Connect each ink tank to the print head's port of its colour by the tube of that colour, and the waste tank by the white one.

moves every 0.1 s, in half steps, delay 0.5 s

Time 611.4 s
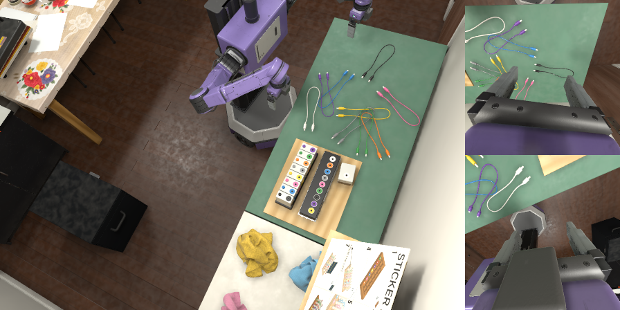C567 R491852453500600500439500420094e413826444 L578841527500600500561500580094e547800604

hold
R500496500 L500496500
R500486500e500486500 L500486500e500486500
R500468500e500470500 L500470500e500470500
R500450500e500452500 L500450500e500452500
R499434501e500438503 L499434501e497440497
R499430501e500434503 L499430501e497436497
R499430501e500432503 L500430500e497436497
R500434500e501436501 L500434500e499438499
R500438500e500438500 L500438500e500440500
R500440500e500440500 L500440500e500440500
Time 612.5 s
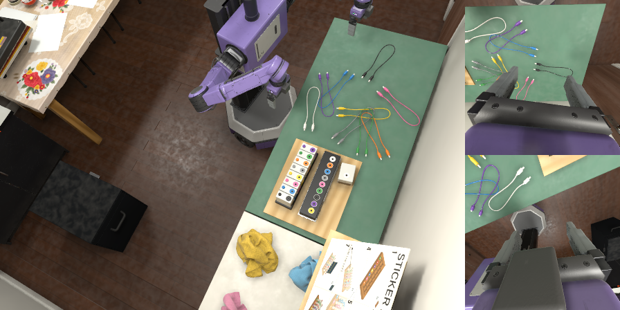C567 R491844453500600500440500420094e413820444 L578834527500600500561500580094e546794603

R500440500e500440500 L500440500e500440500
R500440500e500440500 L500440500e500440500
R500442500e500440500 L500442500e500440500
R500442500e500442500 L500442500e501440501
R500450500e500446497 L500450500e503442503
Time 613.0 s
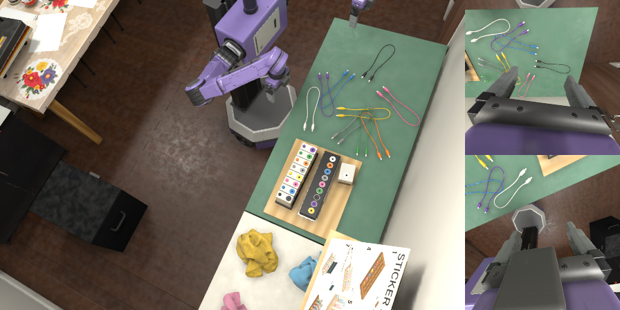C567 R491833453500600500439500420094e413808445 L578823527500600500561500580094e546783603

R500462500e499456496 L500460500e504450504
hold
hold
hold
hold
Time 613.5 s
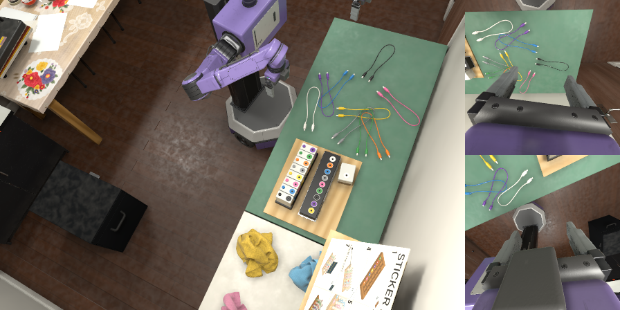C567 R491823453500600500439500420094e413797444 L578812527500600500561500580094e546772603

hold
B500500499
B500500494
R500498500 B500500486
L500500500 B500500476
L499500499 B500500467
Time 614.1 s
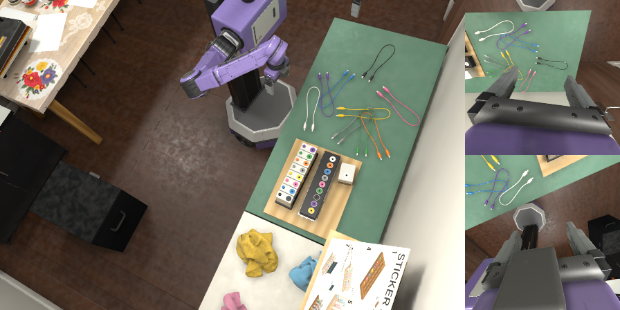C567 R491820453500600500439500420094e413794444 L578809527500600500561500580094e547768604

B500500459
R497500500 B500500451
L499500499 B500500444
R497500500 B500500437
B500500431
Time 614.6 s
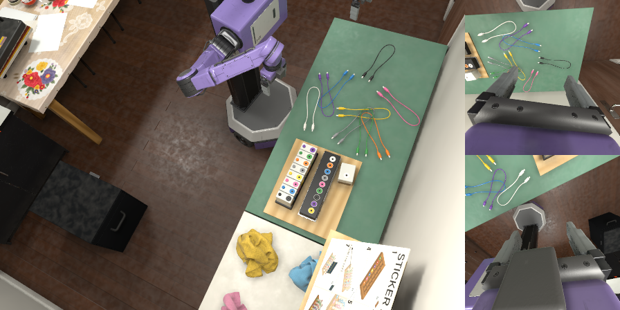C567 R485820451500600500435500424094e406794447 L576809520500600500565500576094e549768598

L497498497 B500500426
R497498500 B500500421
B500500417
B500500413
B500500411
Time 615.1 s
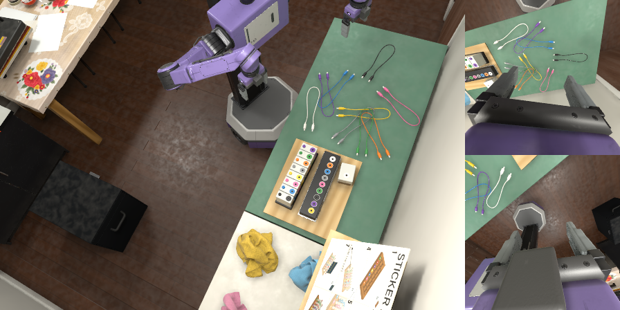C567 R459820447500600500420500440094e384794459 L563810494500600500580500560094e553768579

R499500501 B500500409
B500500409
B500500409
B500500411
B500500412
